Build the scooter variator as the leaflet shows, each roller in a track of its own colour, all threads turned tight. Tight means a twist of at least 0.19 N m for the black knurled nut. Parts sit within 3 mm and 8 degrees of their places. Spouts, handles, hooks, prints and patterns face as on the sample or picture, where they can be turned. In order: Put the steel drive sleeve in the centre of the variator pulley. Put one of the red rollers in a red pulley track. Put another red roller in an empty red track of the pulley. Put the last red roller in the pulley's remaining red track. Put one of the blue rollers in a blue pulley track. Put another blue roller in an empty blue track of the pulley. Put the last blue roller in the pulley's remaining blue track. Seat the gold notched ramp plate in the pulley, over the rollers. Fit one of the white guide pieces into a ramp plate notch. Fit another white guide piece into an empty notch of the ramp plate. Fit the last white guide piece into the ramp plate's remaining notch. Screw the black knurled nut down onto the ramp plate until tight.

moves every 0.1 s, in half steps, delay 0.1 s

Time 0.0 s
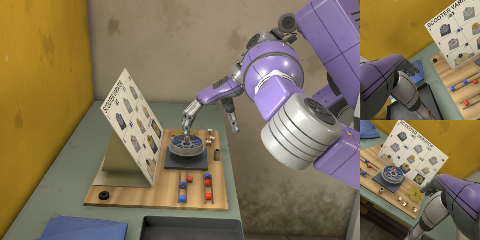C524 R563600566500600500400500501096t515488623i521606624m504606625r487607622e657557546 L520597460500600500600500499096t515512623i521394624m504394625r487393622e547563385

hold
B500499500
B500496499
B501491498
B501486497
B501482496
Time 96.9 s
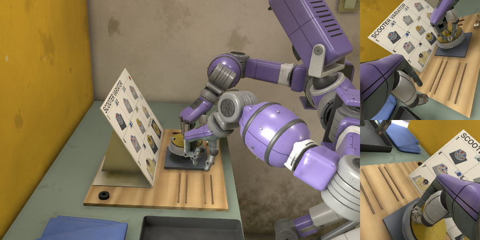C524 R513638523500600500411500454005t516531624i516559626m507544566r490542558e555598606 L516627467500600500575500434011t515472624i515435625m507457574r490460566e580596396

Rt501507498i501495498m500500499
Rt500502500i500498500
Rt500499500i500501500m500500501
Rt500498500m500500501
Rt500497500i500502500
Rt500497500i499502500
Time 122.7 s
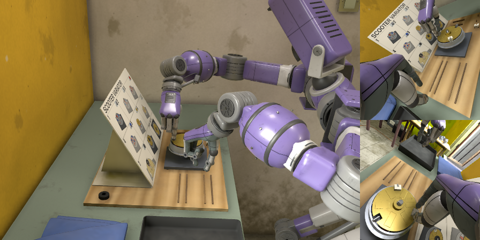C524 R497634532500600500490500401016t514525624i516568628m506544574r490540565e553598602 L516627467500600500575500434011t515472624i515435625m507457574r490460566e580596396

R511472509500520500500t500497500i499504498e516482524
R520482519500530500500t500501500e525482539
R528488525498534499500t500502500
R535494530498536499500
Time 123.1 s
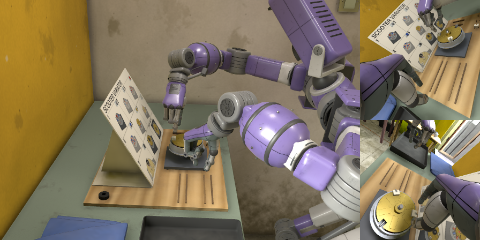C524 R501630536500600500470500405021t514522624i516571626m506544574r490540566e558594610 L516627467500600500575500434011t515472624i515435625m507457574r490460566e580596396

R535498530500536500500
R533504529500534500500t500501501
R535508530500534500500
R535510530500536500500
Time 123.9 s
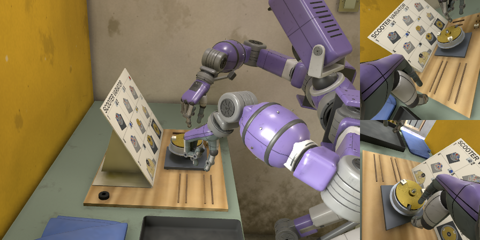C524 R517633549500600500426500433019t514523625i516571626m506544574r490540566e576591627 L516627467500600500575500434011t515472624i515435625m507457574r490460566e580596396

R530520528500536500500
R530522528500534500500t500501500
R530526526501536498500
R529528523501536498500
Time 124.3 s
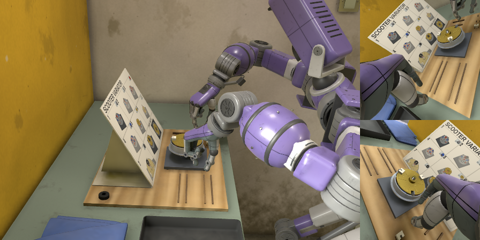C524 R523638555500600500410500456019t515524625i516571626m506544574r490540566e582593632 L516627467500600500575500434011t515472624i515435625m507457574r490460566e580596396

R526530522500534500500
R523534518500534500500
R519534517500536500500e499506497
R511530509500536500500
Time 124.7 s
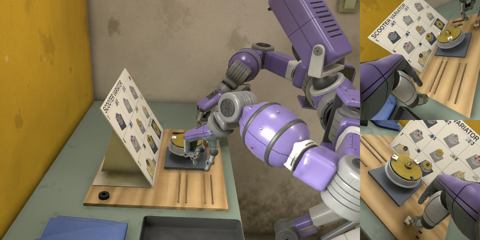C524 R529646559499600500401499484018t515524625i516571626m506544574r490540566e584595633 L516627467500600500575500434011t515472624i515435625m507457574r490460566e580596396

R505524504500534500500
R504518502501528498500
R502510501501520498500
R500506500500510500500
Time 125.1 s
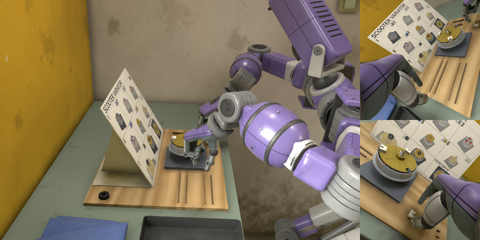C524 R529649560500600500400500502018t515524625i515571626m506544574r490540566e580597631 L516627467500600500575500434011t515472624i515435625m507457574r490460566e580596396

hold
hold
R500514500
R500528500
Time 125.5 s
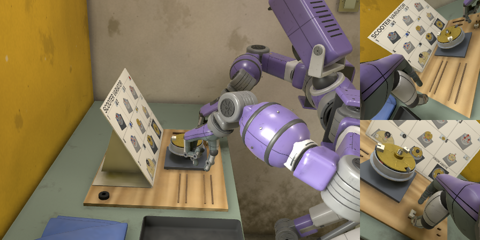C524 R529650560500600500400500503018t515524625i516571626m506544574r490540566e580598630 L516627467500600500575500434011t515472624i515435625m507457574r490460566e580596396

R500528500
R500520500
R500516500
R500512500
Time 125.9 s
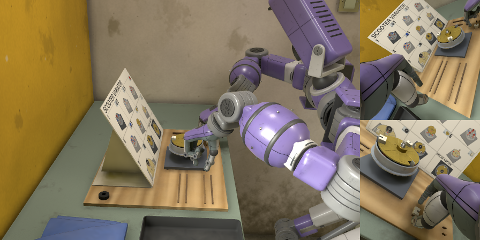C524 R529655560500600500400500503018t515524625i516571626m506544574r490540566e580600630 L516627467500600500575500434011t515472624i515435625m507457574r490460566e580596396

R500506500
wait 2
Rt500503500i499499500
Rt500505500i499496500
Rt501505500
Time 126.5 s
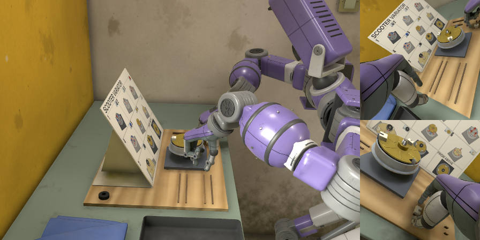C524 R529656560500600500400500503016t515526625i515571626m506544574r490540566e580601630 L516627467500600500575500434011t515472624i515435625m507457574r490460566e580596396

Rt500505500i500496500
Rt500505500i500495500
Rt500504500
Rt500505500i500495500
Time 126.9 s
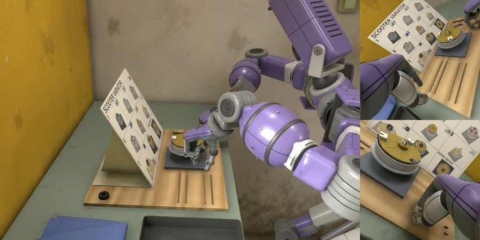C524 R529656560500600500400500503008t515532625i515566626m506544574r490540566e580601630 L516627467500600500575500434011t515472624i515435625m507457574r490460566e580596396

Rt500505500i501495500
Rt500500499i501495500
Rt500502499i500499499
Rt501507498i501494498m500500499r500500499
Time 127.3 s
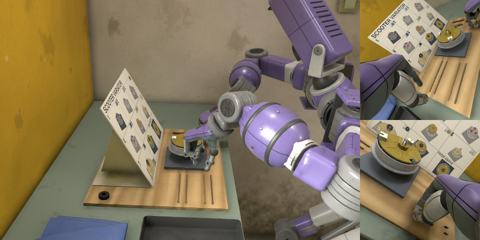C524 R529656560500600500400500503005t515533625i516562626m506544574r490540566e580601630 L516627467500600500575500434011t515472624i515435625m507457574r490460566e580596396

Rt501513496i501490496m500500497r500500497
Rt502515496i502487496
R500490500i502487496m500500497r500500497
R499476497500502500500t501514496m500500497r500500497
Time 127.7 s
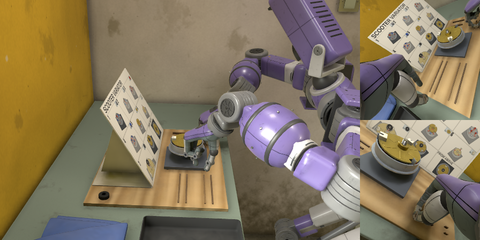C524 R529656560500600500400500503003t515535624i516561625m506544572r490540564e580601630 L516627467500600500575500434011t515472624i515435625m507457574r490460566e580596396

R491460490500508500500m500500497e481472488
R483450480500516500500i502486496m500500497r500500497
R471436466501526498500
R462430456501532498500t502513496m500500497r500501497
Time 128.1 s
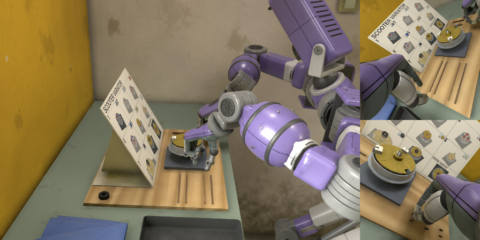C524 R527647557500600500401500512003t515535624i516562626m506544568r490540560e572594624 L516627467500600500575500434011t515472624i515435625m507457574r490460566e580596396

R457430449500532500500e429456426
R457438447500532500500e438456421 Le498500499
R461460453502532501500m500500497r500501498e445470425
R465484459502532501500e455478431
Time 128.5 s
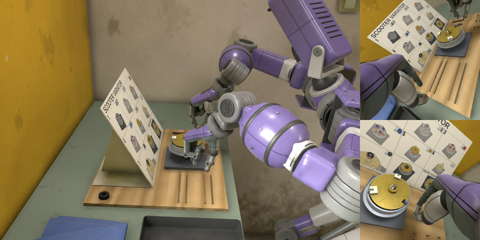C524 R517632546501600500407501536003t515535624i516562626m506544566r490541558e558585608 L516627467499600500575500434011t515472624i515435625m507457574r490460566e580596396

R480508476500528500500e476482455
R491514490499522502500m500501498r500501499e488484473
Re497492492
hold
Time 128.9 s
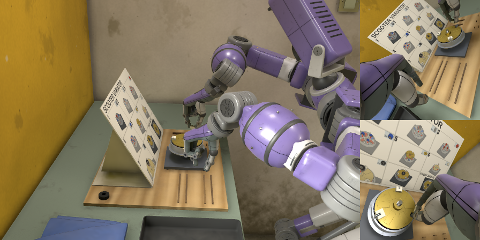C524 R514634541500600500415500553003t515535624i516562626m506545563r490542556e554582601 L516627467500600500575500434011t515472624i515435625m507457574r490460566e580596396

R501502503500500500500
hold
R500502500500502500500
R502506496500506500500e497496492
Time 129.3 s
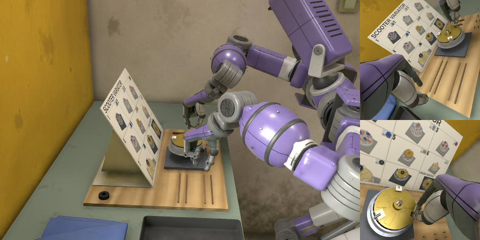C524 R514634541500600500415500553003t515535624i516562626m506545562r490543556e554583601 L516627467500600500575500434011t515472624i515435625m507457574r490460566e581596396

R504512495500512500500e495492487
R503512497500510500500e498488490
R500508500e501486494
R501508503
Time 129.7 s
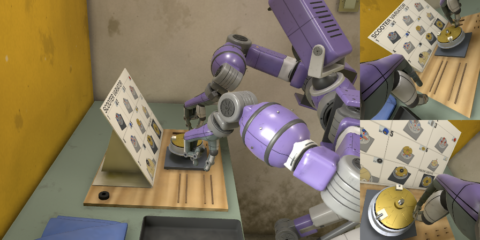C524 R514636541500600500419500559003t515535624i516562626m506545562r490543556e554580599 L516627467500600500575500434011t515472624i515435625m507457574r490460566e580596396

R501506503
R502508501
R500508500t503513496r500501500
R500508500
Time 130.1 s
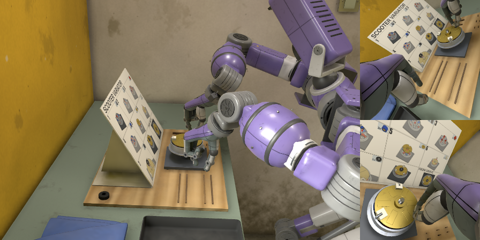C524 R514637541500600500419500559003t515535624i516562626m506545562r490543556e554581599 L516627467500600500575500434011t515472624i515435625m507457574r490460566e581596396

R501508498
hold
hold
hold
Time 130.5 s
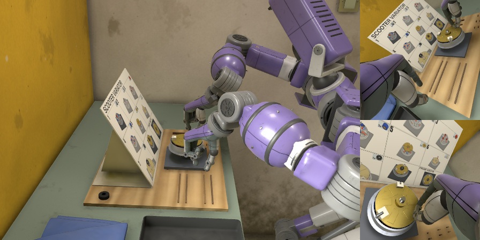C524 R514638541500600500419500559003t515535624i516562626m506545562r490544556e553581599 L516627467500600500575500434011t515472624i515435625m507457574r490460566e581596396

Rt501507498i500493498
Rt501500500i500499500
Rt500499500i500501500
Rt500498500i500501500
Rt500498500i500502500
Rt500497500i500502500
Rt500491500i500508499m500499504r500498504
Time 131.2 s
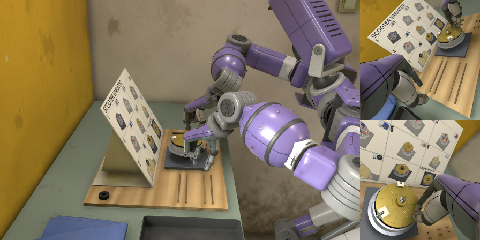C524 R514639541500600500419500559007t515533625i516565626m506545562r490544556e553582599 L516627467500600500575500434011t515472624i515435625m507457574r490460566e581596396

Rm500500505r500497506
Ri499507499m500500506r500497507
Rm500500506r500499506
R500494500i499500500m500500505r500500504
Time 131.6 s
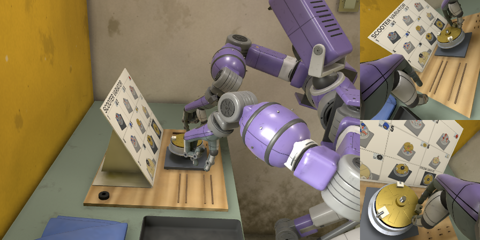C524 R514639541500600500419500559019t515525624i515573625m506545569r490540563e553582599 L516627467500600500575500434011t515472624i515435625m507457574r490460566e581596396

R500486500i500497500m500499504r500500503
R499482502i500496500m500499504
R498480504
R497486503
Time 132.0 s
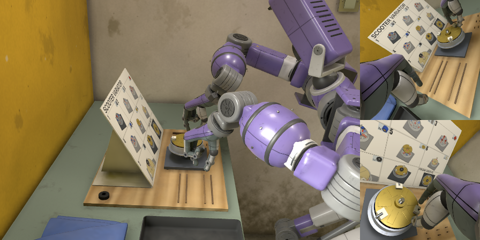C524 R514636541500600500419500559018t515524624i515570625m506544573r490540566e554580599 L516627467500600500575500434011t515472624i515435625m507457574r490460566e581596396

R497494501
R500498500
hold
hold
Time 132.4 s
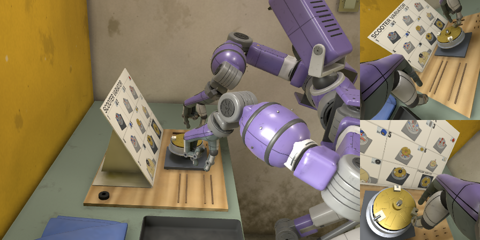C524 R514634541500600500419500559017t515524624i515570625m506543574r490540566e554580599 L516627467500600500575500434011t515472624i515435625m507457574r490460566e581596396

Rt500505500i500496500
R500500500500498500500
Rt500505500i500496500
Rt500505500i500496500
Rt500504500i500496500
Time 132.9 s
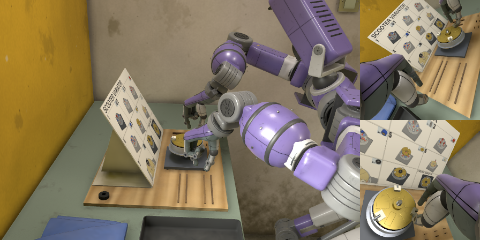C524 R514634541500600500418500558010t515529624i515566625m506543574r490540566e554580600 L516627467500600500575500434011t515472624i515435625m507457574r490460566e581596396

Rt500504500i500496500
Rt500505500i500495500
Rt500505500i500495500
Rt500505500i500495500
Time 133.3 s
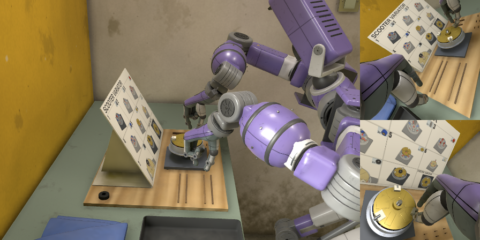C524 R514634541500600500418500558003t515534625i516561625m506544574r490540566e554580600 L516627467500600500575500434011t515472624i515435625m507457574r490460566e581596396

Rt500505500i501495500
Rt500505500i501495500
R500502500t500505500i501495500
R499506502i500495500
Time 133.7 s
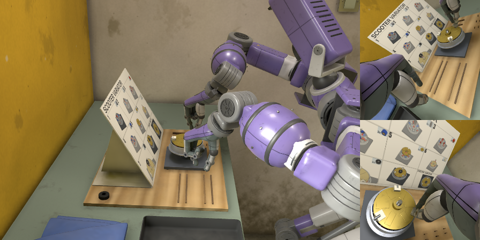C524 R514634541500600500418500558000t515540625i516555626m506544574r490540566e554580600 L516627467500600500575500434011t515472624i515435625m507457574r490460566e581596396

R498510504500502500500t500505499i500496499m500500499
R499512502t501510497i502491497m500500497r500500498
R500514500t501512496i502489496r500500497
R500516500t501509497i501492497m500500497
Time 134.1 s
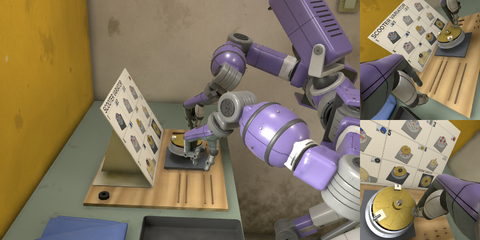C524 R514636542500600500419500559000t514542625i517553626m506544572r490540564e554581600 L516627467500600500575500434011t515472624i515435625m507457574r490460566e581596396

R500518500t502509497i501492497m500500497r500500497
R499524502t502510497i501491497m500500497r500500497
R499530502t502512496i502490496m500500497
R500536500t502513495i502489496m500500497r500500497e495512496
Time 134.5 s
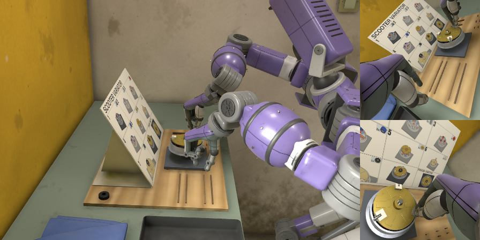C524 R514637542499600500419499559000t514541625i517552625m506544569r490540561e554582600 L516627467499600500575500434011t515472624i515435625m507457574r490460566e581596396

R502540501t502514495m500500497e495512496
Rm500500497r500501497e495514496
R501536503
Rm500501497r500501498
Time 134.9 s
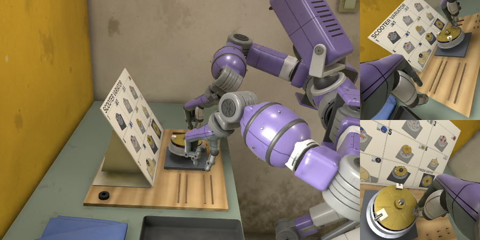C524 R514637541498600500419499559000t514541625i517551625m506544565r490541558e554581599 L516627467499600500575500434011t515472624i515435625m507457574r490460566e580596396

hold
Li500499500
Rr500501499 Lt500504501i500493502m499500505
Lt499516502i501481502m499496521
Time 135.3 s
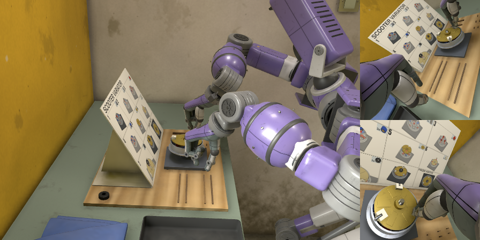C524 R514637541498600500419499559000t514541625i517551625m506545563r490541557e554581599 L516627467499600500575500434011t515472624i515435625m507457574r490460566e580596396

Lt500530501i504470501m497475543
Lt500535498i506468498m499452546
Lt501527497i506477497m500442530
Li505488497m503463509
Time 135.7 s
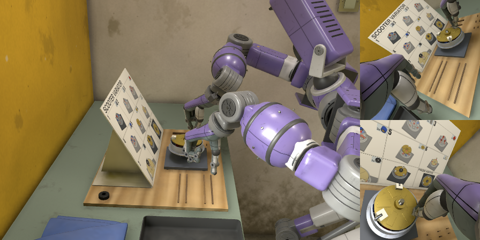C524 R514637541498600500419499559000t514541625i517551625m506545563r490542556e554581599 L516627467499600500575500434075t515503625i520401626m504425622r490460566e580596396

Rt502514495 Li503496499m502479500
Rt502513495i502491496
R501534503r500501500 L495502502t500498501i501503501m500503500
R501526503t502506497i501498498m500500502r500500502 L483506504501498498500t499492501i500509501m500511500
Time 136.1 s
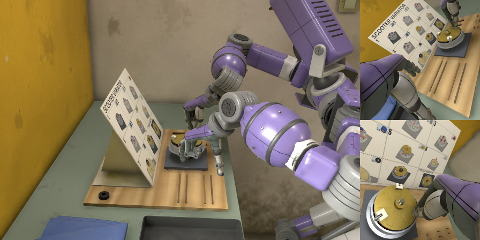C524 R514637542498600500419499559000t514541625i517551625m506545563r490542556e554581600 L516627467499600500575500434096t516512623i523395624m506395626r490460566e580596396

R501514503t501493499i499509500m500499505r500499505 L468510504501494498500t500487501i500512501m500511500
R501494503t501485500i498517501m500499510r500496508 L451512508500490500500t500487501i500511500m500512500
R503474503501498498500t500483500i497518501r500498508 L437514510500488500500t500490501i500510500m500512500
R504462510500490500500i498513501 L424518511500488500500i500510500m500512500e450498526
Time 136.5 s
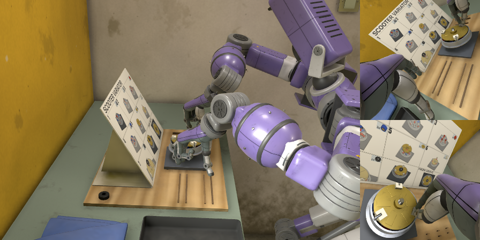C524 R514636542500600500419500559005t515533624i516562625m506544570r490540562e554580600 L508629468500600500579500438075t515499627i524408626m506409626r490460566e573597399

R508462523500482500500t500495500i499504500m500500502 L412522513500486500500t500498498i500510500m500512500e441496536
R512468542500472500500t501500500m500500501 L403524513499486502500t500494499i500510500m500505500e439500541
R518472560500466500500t500501500m500500501 L403528513499486502500t500491500i500504500m500505500
R520478565500466500500 L408528513499486502500t500490500i500505500m500503500
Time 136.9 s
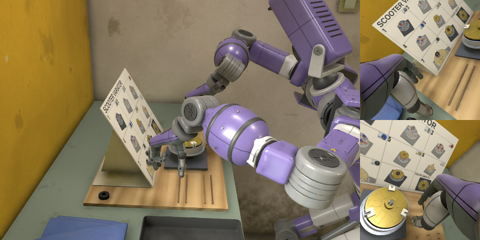C524 R516628549500600500410500544017t515525624i515569626m506544574r490540566e563578612 L488634471501600500584500446057t515493625i523420626m506421626r490460566e560597408

R522482566500466500500t500501500e575510575 L407528515499486502500t500499500i500502500m500502500
R521486568501464498500e583514575 L405530514499486502500t500496499i500505499m500504499r500500499
R520488570501464498500e586526569 L408532513499486502500t500498500i500502500m500501500r501500500
R520490570500464500500e589532562 L410532512499488502500t500495500r501500500
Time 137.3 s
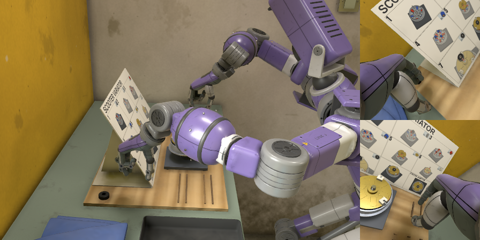C524 R521624564500600500402500519016t515526624i515569626m506544574r490540566e581582629 L468640474501600500590499456047t515487624i523425625m506425625r490460566e547599421

R523494568500464500500e589532551 L417534511499488502500t500498500i500501500m501500500r500500501
R523496568500464500500e590530543 L431536510501486503500t500494499i500503499m500503499r499500499
R522498570500464500500 L447534506499486502500t500498500i500499500m500499500r499500500
R520502570500464500500 L468526504499488502500m500499500
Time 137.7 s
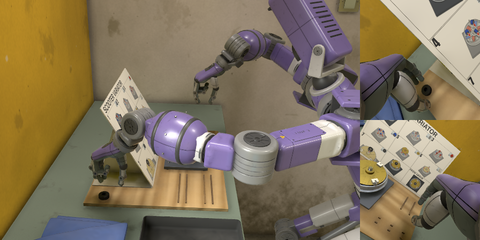C524 R526623579499600500400499492016t515526624i515569626m506544574r490540566e601589639 L451647476501600501593499464040t515482624i523427625m506426625r490460566e539602435

R520506565501464498500 L484520502499490502500i500498500
R518512555501464498500
R511514540500464500500 L498502499
R508516523500470500500
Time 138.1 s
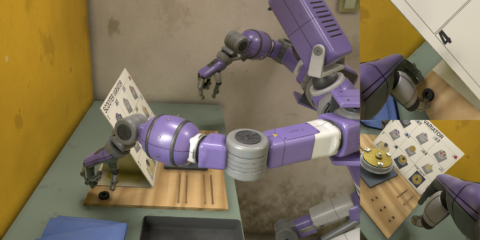C524 R530625592500600500406500466016t515526624i515569626m506544574r490540566e613594642 L448651477501600500595499470042t515482624i523425625m507425625r490460566e538603437

R502514510502478501500
R501508503502488501500
hold
hold
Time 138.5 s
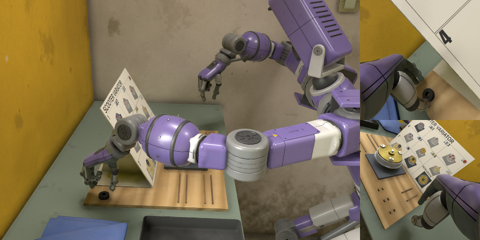C524 R530627594499600500412500453016t515526624i515569626m506544574r490540566e615595642 L448651477500600500595500470042t515482624i523425625m507425625r490460566e538603437

R496500490500508500500t500501500i500498500
R492500477501518498500t500504500i500496500
R488500462501528498500
R484500452500534500500i500496500
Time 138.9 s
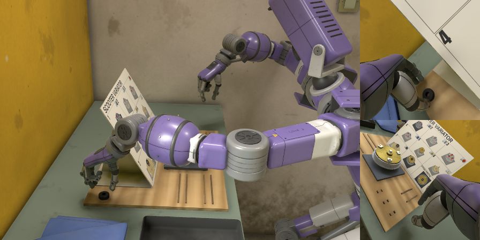C524 R529627591500600500408500461013t515528624i515567626m506544574r490540566e610594641 L448651477500600500595500470042t515482624i523425625m507425625r490460566e538603437

R480500439499534502500t500503500i500496500e445476487
R480502430500536500500t500503500i500496500
R477502427500536500500t500503500i500496500 L500502500
R476502424500536500500t500503500i501496500
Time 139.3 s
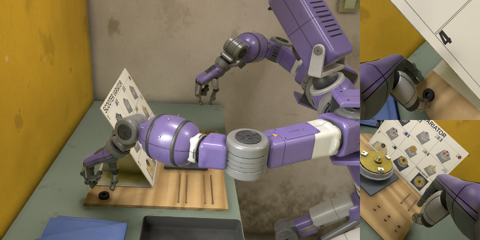C524 R525627577500600501401500487007t515532624i515563626m506544574r490540566e595588637 L448651477500600500595500470042t515482624i523425625m507425625r490460566e538603437

R476504424499536502500t500503500i501496500e407466452
R476504424497536501500t500503500i501496500
R477506427498538499500t500503500i500496500
R477508427500536500500t500503500i500495500
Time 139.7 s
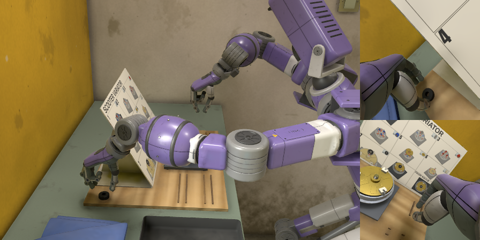C524 R519628559500600500402500518000t515535624i516558626m506544574r490540566e574582624 L448651477500600500595500470042t515482624i523425625m507425625r490460566e538603437

R478512428500536500500t499503500i500495500
R479516432500536500500t500504500i501495499e428482413
R481518446500536500500
R488518458499536502500t500504500
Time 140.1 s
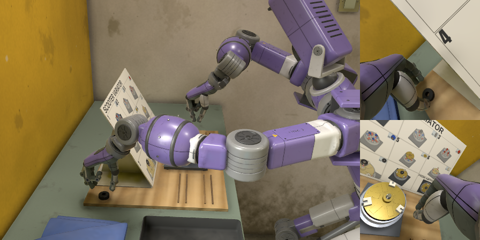C524 R515631546500600500408500540000t515539624i517552626m506544574r490540566e559578606 L448651477500600500595500470042t515482624i523425625m507425625r490460566e538603437

R493518475500530500500t500504500i500499500
R496516490500522500500t500502499i500498499
R499510497500512500500t501506498i501492498m500500498r500500499
Rm500500497r500500497
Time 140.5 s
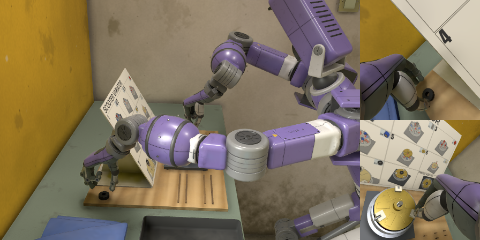C524 R513634541500600500419500558000t515540624i517553626m506544574r490540566e554580599 L448651477500600500595500470042t515482624i523425625m507425625r490460566e538603437

Rt501504499i501494499m500500497
Rt500504499m500500497r500500497
Rt500505499m500500497r500501497
R500508500i500497499r500501498
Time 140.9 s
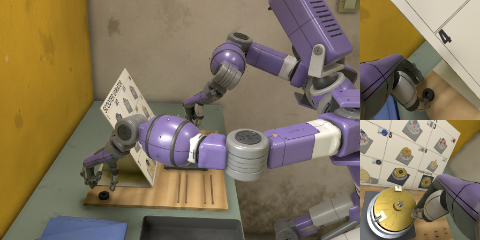C524 R513634541500600500419500559000t515539625i517550625m506544570r490541562e554580599 L448651477500600500595500470042t515482624i523425625m507425625r490460566e538603437

R500514500t500505499i500499500m500499500r500501500
R500516500t500504499m500500502r500500502
R500516500t500506498i500498499m500500503r500499503
R500514500t501506498i501495498m500500501r500499501
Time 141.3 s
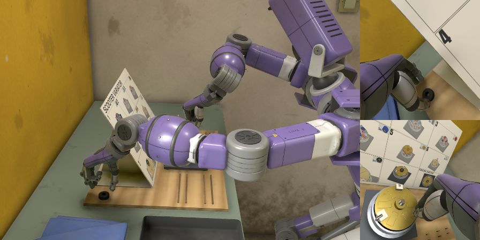C524 R513637541500600500419500558000t514540625i517552626m506544571r490541563e553581599 L448651477500600500595500470042t515482624i523425625m507425625r490460566e538603437

R500516500t501510497i501491497m500500499r500500499
R500522500t502513496i503486495m500500497r500500497
R500526500t502514496m500500497
R500532500i502487495m500500497r500500497
